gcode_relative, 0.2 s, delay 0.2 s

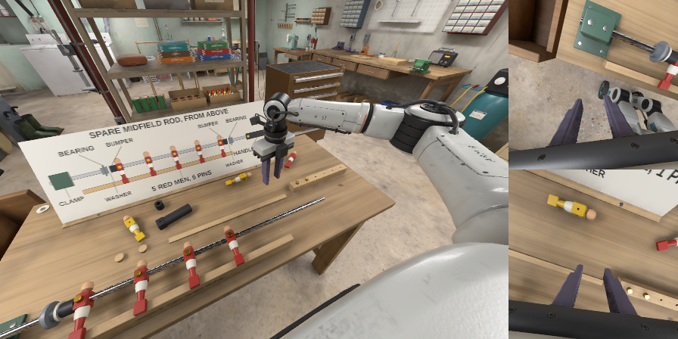R 516 -276 920, 0 -1 -100, 20 -98 1, 42. L 239 418 965, -12 -5 -99, 47 -88 -1, 42. Base. Head -25 42. Camera 146 -36 1352, 67 -31 -67, -42 -91 0

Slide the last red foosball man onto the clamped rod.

T1 G91 G1 X23.4 Y-32.9 Z-4.5 A0.0 B-0.2 C-15.4 S41.6
